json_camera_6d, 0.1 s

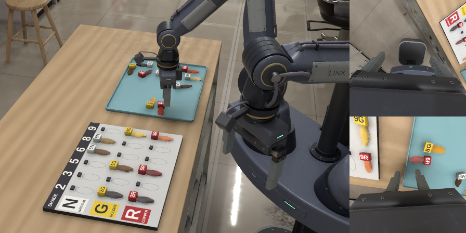R -27 -56 1470, -4 81 59, -8 -59 80, 36. L 143 92 884, -3 80 60, -59 -50 64, 110. Camera 1748, 3 -80 -59
{"right": {"position": [-0.027, -0.056, 1.470], "rotation": [-0.996, 0.019, -0.085, -0.080, -0.592, 0.802], "gripper": 0.036}, "left": {"position": [0.143, 0.092, 0.884], "rotation": [-0.805, 0.332, -0.492, -0.592, -0.496, 0.635], "gripper": 0.110}}

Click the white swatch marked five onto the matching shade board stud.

{"right": {"position": [-0.015, -0.091, 1.520], "rotation": [-0.992, 0.044, -0.120, -0.123, -0.597, 0.792], "gripper": 0.036}, "left": {"position": [0.143, 0.092, 0.884], "rotation": [-0.805, 0.332, -0.492, -0.593, -0.495, 0.635], "gripper": 0.110}}
